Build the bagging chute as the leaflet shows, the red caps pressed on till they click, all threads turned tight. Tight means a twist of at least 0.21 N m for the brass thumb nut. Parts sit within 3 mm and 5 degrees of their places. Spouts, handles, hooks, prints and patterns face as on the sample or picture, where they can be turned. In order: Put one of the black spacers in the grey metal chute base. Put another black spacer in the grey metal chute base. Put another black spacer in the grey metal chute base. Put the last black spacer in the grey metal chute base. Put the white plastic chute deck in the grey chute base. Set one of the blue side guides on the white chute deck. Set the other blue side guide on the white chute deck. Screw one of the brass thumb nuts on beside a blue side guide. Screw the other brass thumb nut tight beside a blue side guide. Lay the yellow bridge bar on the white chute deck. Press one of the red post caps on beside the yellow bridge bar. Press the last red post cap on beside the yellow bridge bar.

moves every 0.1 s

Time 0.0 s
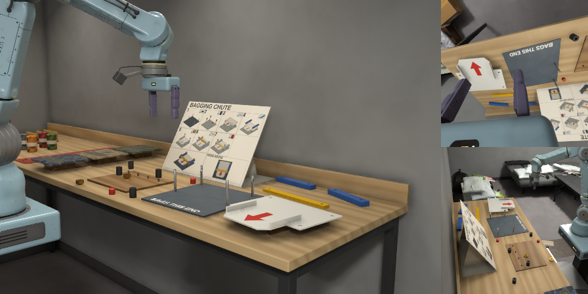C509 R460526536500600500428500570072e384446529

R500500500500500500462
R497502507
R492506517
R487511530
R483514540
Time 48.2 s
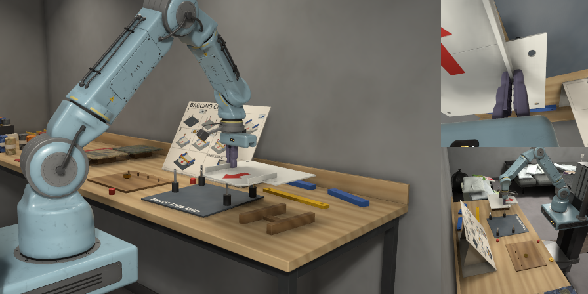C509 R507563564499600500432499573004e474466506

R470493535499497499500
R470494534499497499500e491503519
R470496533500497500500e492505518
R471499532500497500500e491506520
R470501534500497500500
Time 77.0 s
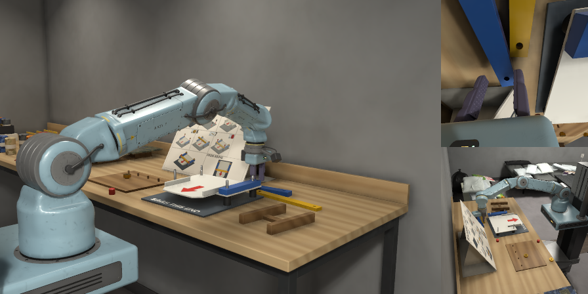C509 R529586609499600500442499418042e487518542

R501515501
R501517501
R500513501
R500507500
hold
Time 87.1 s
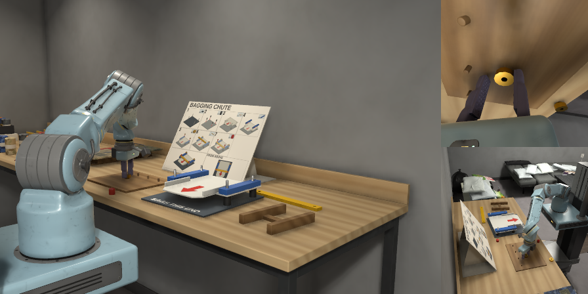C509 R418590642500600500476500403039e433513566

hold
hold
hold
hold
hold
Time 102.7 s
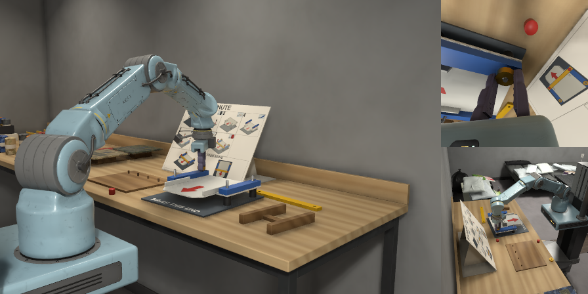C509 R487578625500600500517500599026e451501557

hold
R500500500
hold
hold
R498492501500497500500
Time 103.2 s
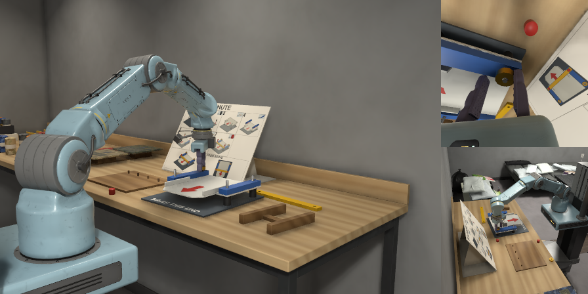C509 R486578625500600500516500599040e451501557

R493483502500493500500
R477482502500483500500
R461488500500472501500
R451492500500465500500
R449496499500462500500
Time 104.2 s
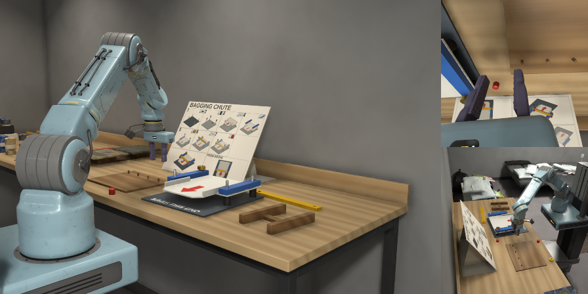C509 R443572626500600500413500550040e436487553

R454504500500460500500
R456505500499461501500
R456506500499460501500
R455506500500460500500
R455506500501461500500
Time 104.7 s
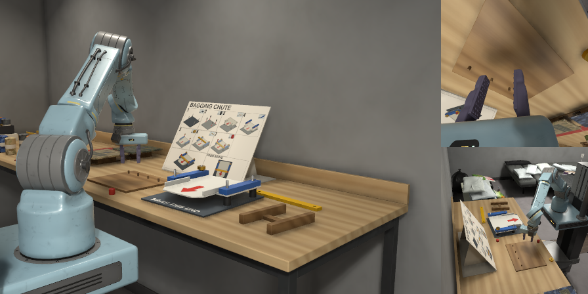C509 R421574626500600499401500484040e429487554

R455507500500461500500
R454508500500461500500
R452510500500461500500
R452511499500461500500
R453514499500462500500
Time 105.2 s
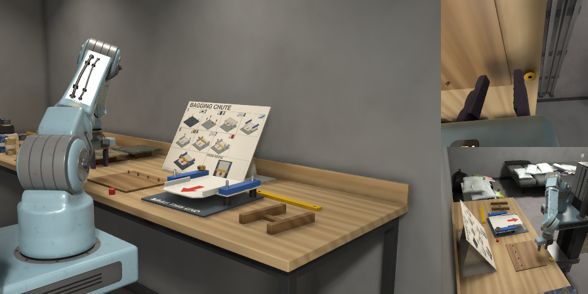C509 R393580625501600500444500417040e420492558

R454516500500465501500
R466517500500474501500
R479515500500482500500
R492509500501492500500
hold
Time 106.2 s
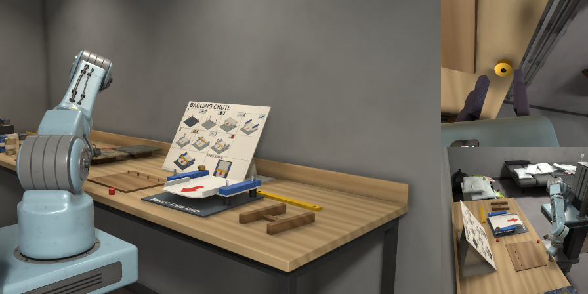C509 R380588626500600500477500403040e414500562

R502515501
R500510501500501500500
R500506501
hold
hold
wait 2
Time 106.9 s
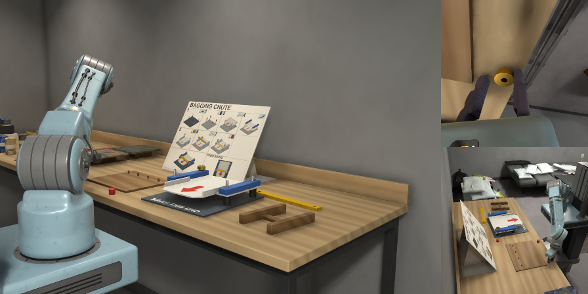C509 R380592626500600500476500403040e414503563

hold
R499499500
hold
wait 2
R500500500500500500460
hold
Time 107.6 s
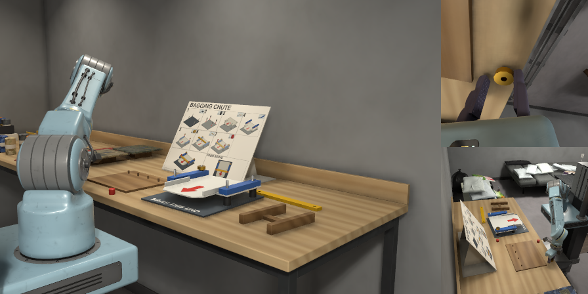C509 R380592626500600500476500403036e414502563

hold
hold
hold
hold
hold
hold
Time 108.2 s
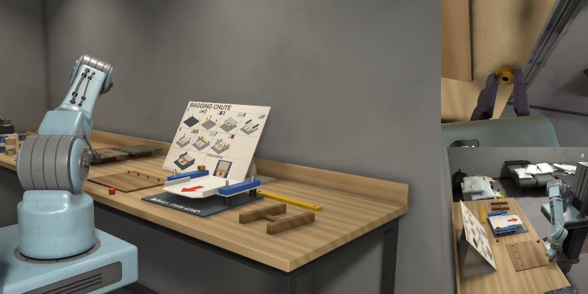C509 R380592626500600500476500403025e414502563

R502489499
R506478498
R519471495
R533472491
R544475487
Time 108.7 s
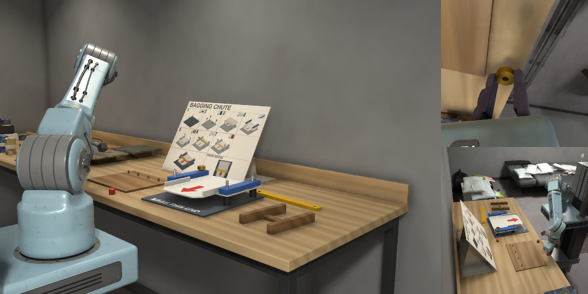C509 R388581624500600500476500403025e419494559

R547479485500499500500e536475483
R550483486e536479482
R551486486
R550489485
R552489485500499500500
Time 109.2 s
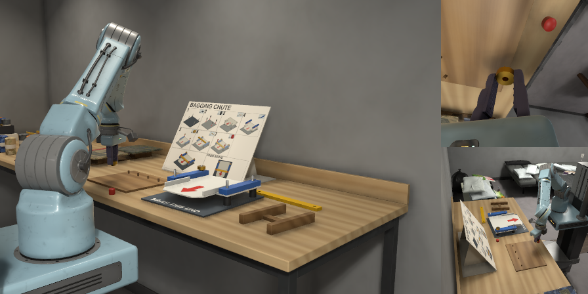C509 R415573616500600500477500403025e437482549

R551491485
R552491485
R551492485
R551492485
R551494485499499500500
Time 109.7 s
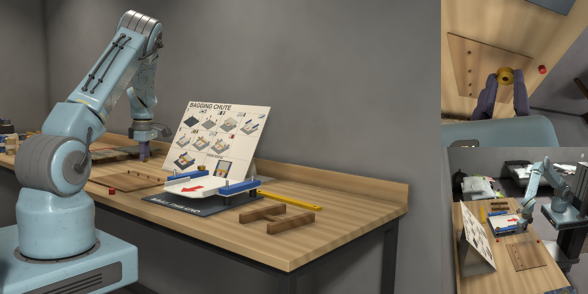C509 R439569608500600501477500403025e452476538

R553494485
R552495485
R551495485
R552496485500499500500
R552497485
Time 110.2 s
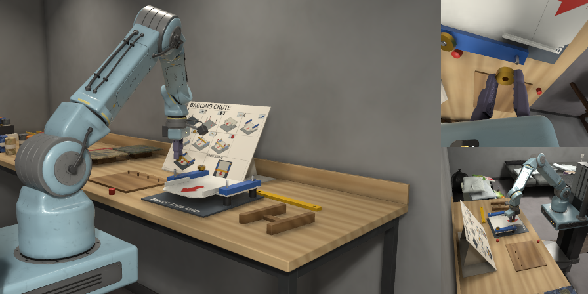C509 R470565599500600500479500402025e464475529

R552497485
R552498485
R552499485
R552500485500499500500
R552500485
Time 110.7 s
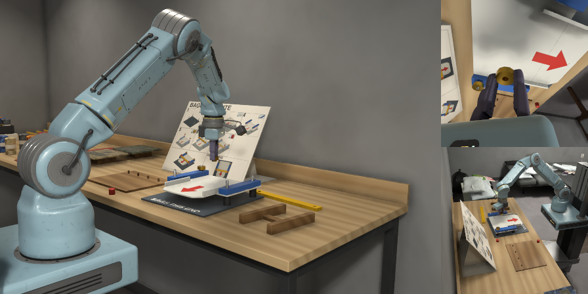C509 R499564591500600500480500402025e476478522

R551502485
R550504485
R545507487
R533508491
R520508494
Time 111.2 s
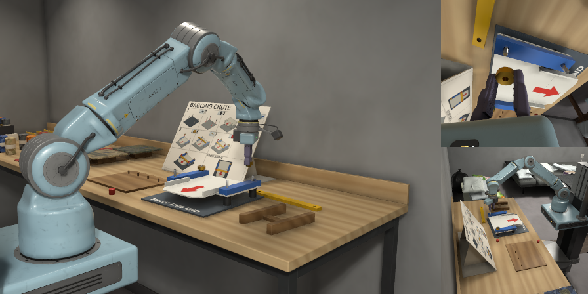C509 R523567584499600500480500402025e487486519

R510506497
R504504499
hold
hold
hold
R499504500501500501500
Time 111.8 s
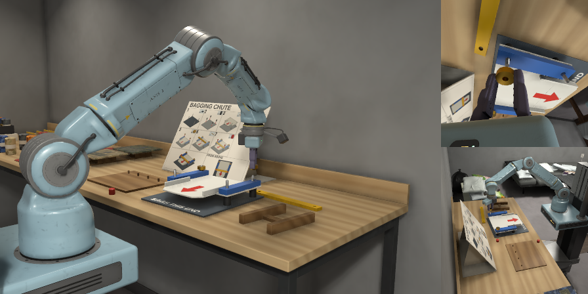C509 R525569583500600500480500402025e488487519

R498509500
R499511500501500501500
R499510501
R500509500
R500508500
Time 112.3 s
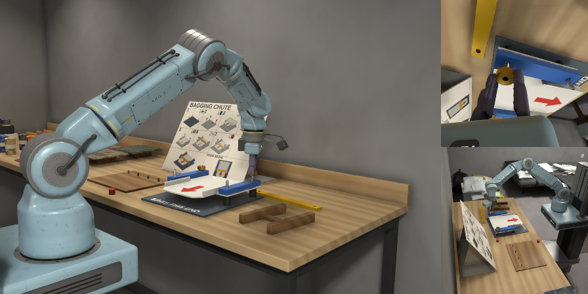C509 R525573584498600501480501402025e490489519

R500508500
R500506500
hold
hold
R498500501500514501500
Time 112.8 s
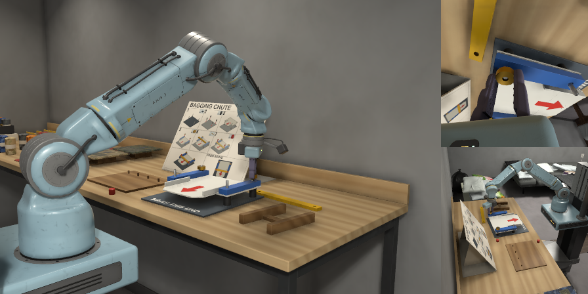C509 R525576584498600501480501402025e490491519

R497501502500529501500
R496501503500541501500
R496501504500548501500
R497501505500552500500
R497501505500550500500
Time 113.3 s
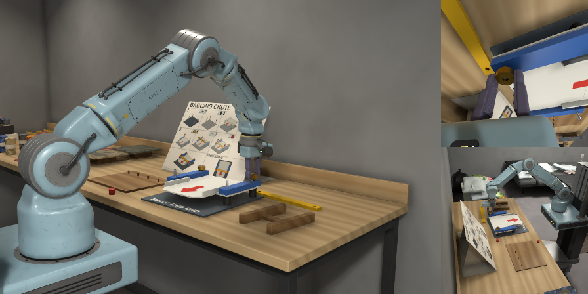C509 R523576585498600503424500435025e485488523

R499501504500532500500
R500500502500513500500
hold
R500500500
R500501500500499500511
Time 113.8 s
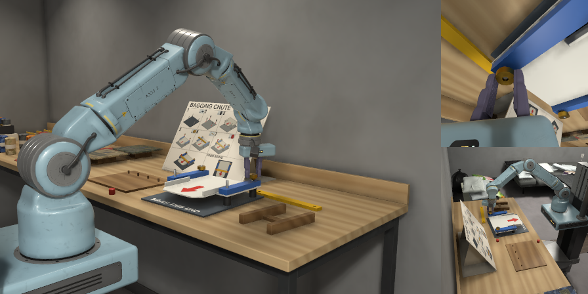C509 R523576586499600503405500469025e483487525

hold
hold
hold
hold
hold
R500500506499500500500
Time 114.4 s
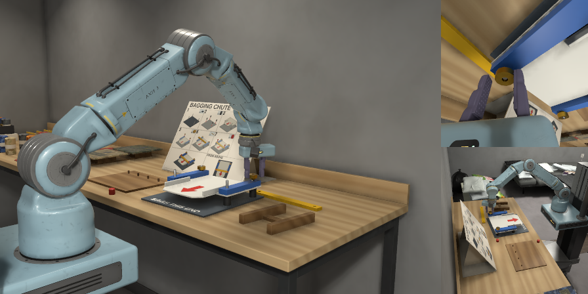C509 R523577586499600503405500468036e483488525

R499500511497500499500
R503500514498500499500
R508501512
R513501508
R515501505
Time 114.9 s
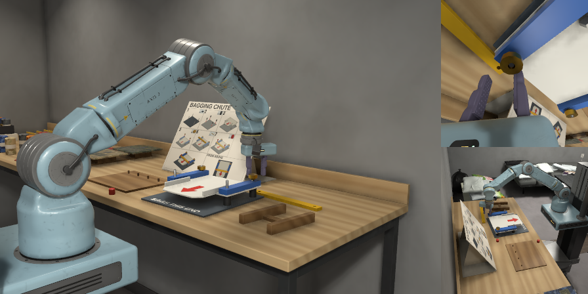C509 R526577592500600501405500468036e483493530

R516501500
R513500496
R512500491
R509500486
R505500484
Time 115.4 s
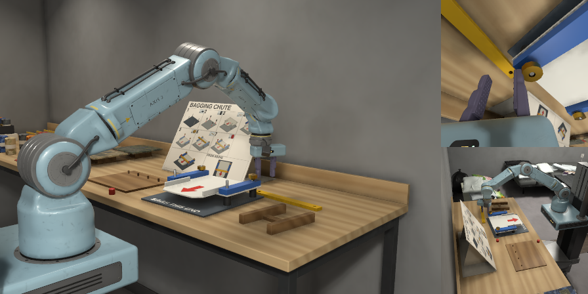C509 R532577589500600501405500469036e486495529

R502500486
R497500486
R491500487e500488489
R487500491
R484500495
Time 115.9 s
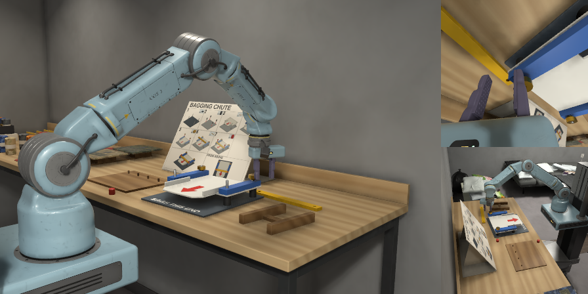C509 R529577582500600501405500469036e487490524

R484500500
R485500504
R486500511
R489500516
R495500517
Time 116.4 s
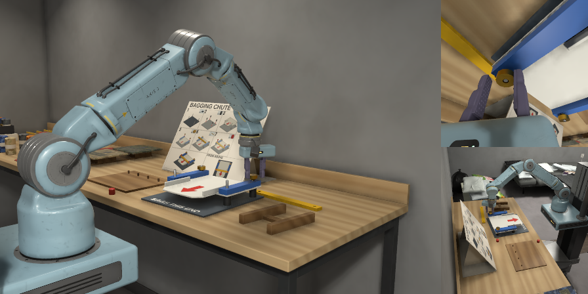C509 R523577586500600500405500468036e484488525

R498501515
R503501515
R508501512
R513501508
R515501505
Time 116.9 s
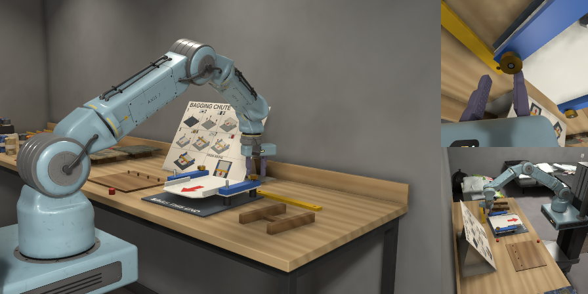C509 R526577592500600500405500468036e484493530

R516501500
R514500496
R513500491
R510500486
R505500483
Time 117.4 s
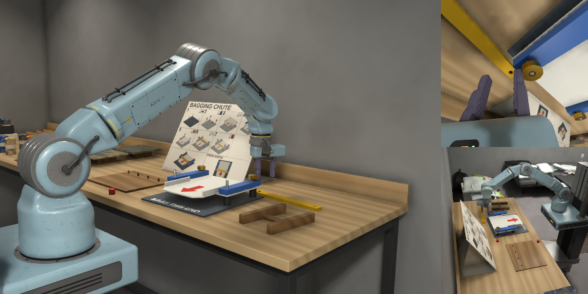C509 R532577588500600501405500469036e487496528

R502500484
R496500486
R492500487
R487500491
R485500495
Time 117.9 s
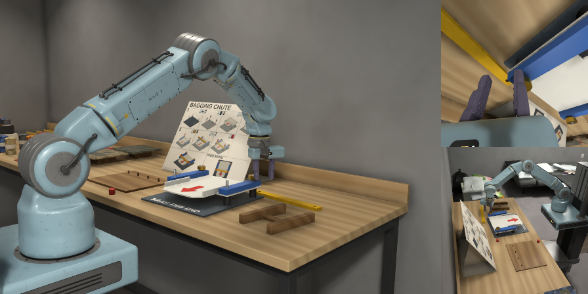C509 R529577582500600501405500469036e487490524

R485500500
R486500505
R487500511
R490500516
R496500517
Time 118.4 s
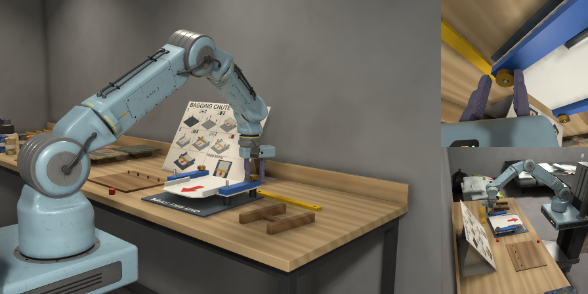C509 R523577585500600500405500468036e484488526

R498500514
R503500514
R508500513
R513500509
R516500505
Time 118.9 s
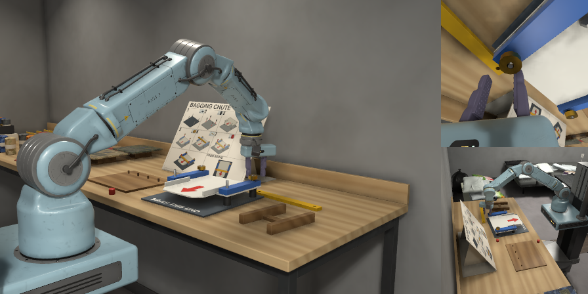C509 R525577592500600500405500468036e484493530

R517500500
R515501496
R512501491
R509501486
R505501484
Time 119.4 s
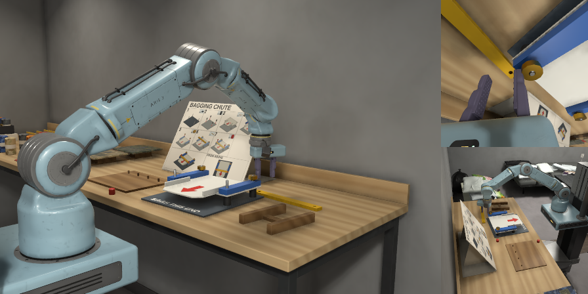C509 R532578589500600501405500469036e487496529

R502500484
R497500485
R492500487
R487500490
R485500495
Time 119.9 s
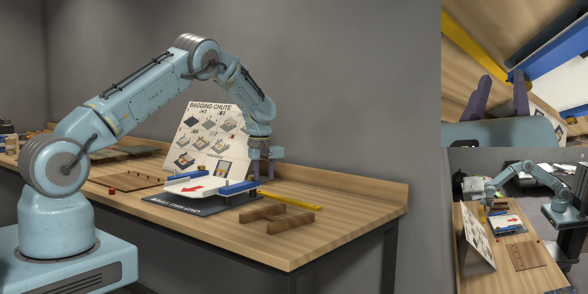C509 R529578582500600501405500469036e487490524

R485500500
R485500505
R486500511
R490500514
R496500510
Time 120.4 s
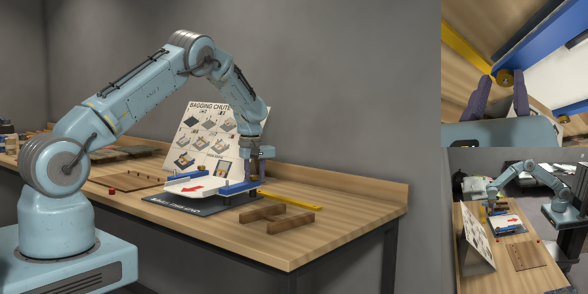C509 R523578585500600500405500468036e484488526

hold
hold
hold
R500500500500500500464
hold
hold
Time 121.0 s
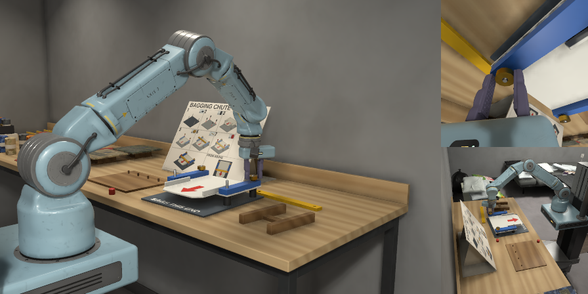C509 R523578586500600500405500468026e483488526

hold
hold
hold
R500500500500502500500
R500500501500511500500
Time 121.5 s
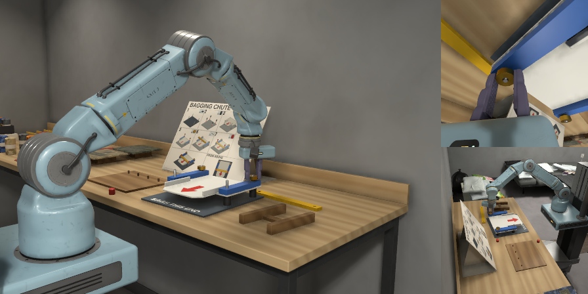C509 R523578586500600500404500471025e483488526

R499500502500521500500
R500501504500531500500
R500501504500537500500
R501501504500539500500
R501500504500539500500
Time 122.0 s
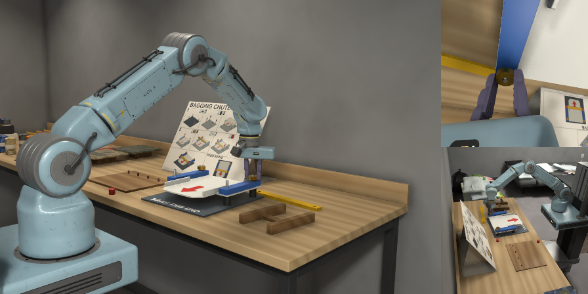C509 R523578588500600501406500533025e480489530

R502500504500540500500
R502500504500539500500
R503500503500536500500
R503500503500531500500
R503500502500529500500
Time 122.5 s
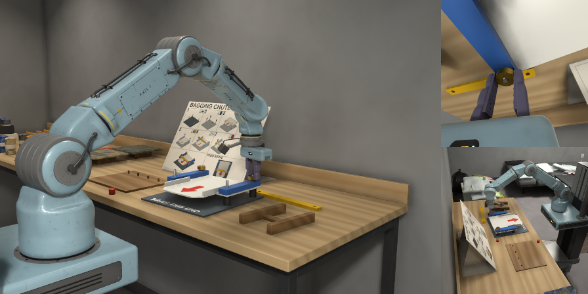C509 R524578589500600500446500584025e476490535

R503500502500530500500
R503500502500530500500
R503500501500529500500
R502500501500522500500
R499500500500492500500
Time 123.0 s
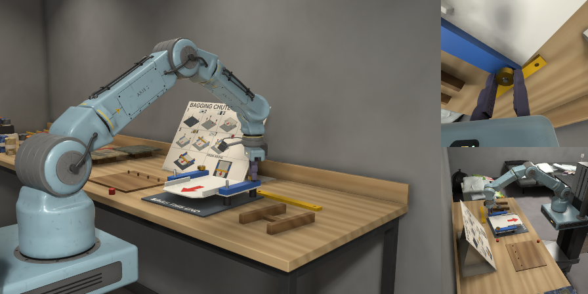C509 R526578590500600500485500599025e473492539

hold
hold
hold
hold
R500500500500499500515
hold
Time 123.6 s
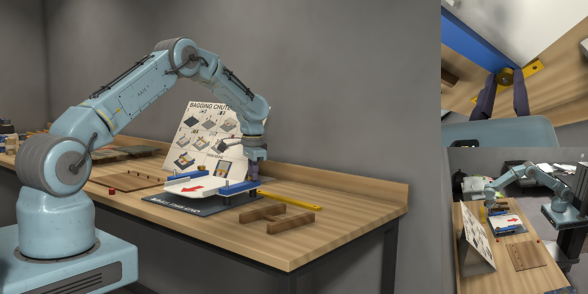C509 R525578590500600500475500597030e474491538

hold
hold
hold
hold
R501490501500503500500
R504481501500507500500
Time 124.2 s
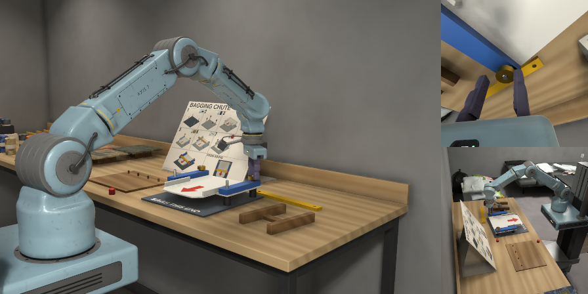C509 R526575590500600500477500597040e474491538

R514481498500515500500
R526490495500523500500
R534501492500530500500
R535509491500533500500
R533515493500533500500
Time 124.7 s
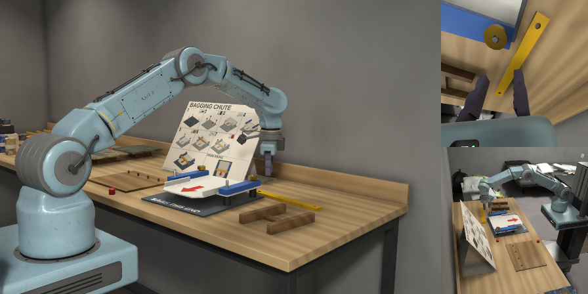C509 R541574586500600500527500596040e479497538

R533519493500534500500
R529523493500532500500
R524525494501529500500
R516523496501523500500
R509519498500515500500
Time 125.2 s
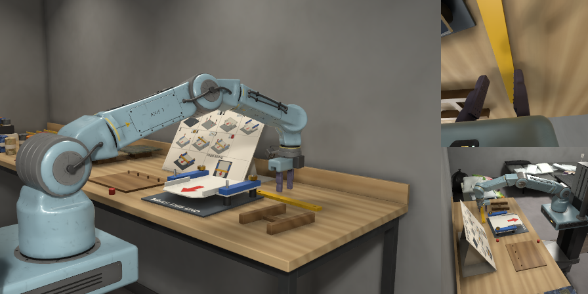C509 R553586583500600500571500570040e488514539

R503511500500507500500
hold
hold
hold
R499506499500501500497
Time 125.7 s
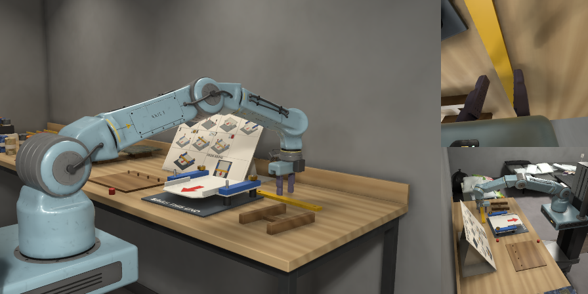C509 R554588583500600501574500567040e489516540

R498512498500501499497
R498514498
R499510499
R500505500
R500502500
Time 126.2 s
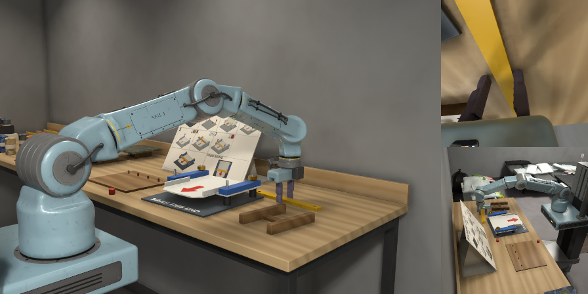C509 R553593583500600501575499567037e488517540

hold
hold
R500500500500500500463
hold
hold
hold
